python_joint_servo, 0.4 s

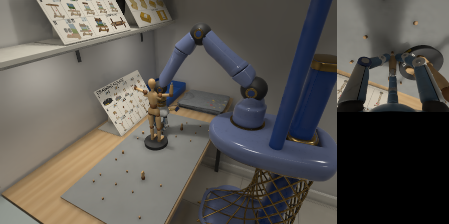R joints 8 44 14 108 -21 30 -70, 508 26 854, 1 0 -100, 0 100 0, 14, tips 0 -15 146, 13 7 146, -13 7 146. Torso joints 591. Base. Camera 81 891 1514, 35 -79 -50, -92 -39 -3
arm.servo_j([0.142, 0.775, 0.253, 1.878, -0.358, 0.526, -1.213])
arm.gripper.move(0.014)
arm.move_thumb(0.000, -0.015, 0.146)
arm.move_index(0.013, 0.007, 0.146)
arm.move_middle(-0.013, 0.007, 0.146)
torso.move(0.591)
base.move(0.000, 0.000, 0.000)

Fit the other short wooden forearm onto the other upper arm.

arm.servo_j([0.241, 0.562, 0.386, 1.849, -0.286, 0.788, -1.371])
arm.gripper.move(0.000)
arm.move_thumb(0.000, -0.006, 0.141)
arm.move_index(0.001, 0.000, 0.139)
arm.move_middle(-0.002, 0.002, 0.140)
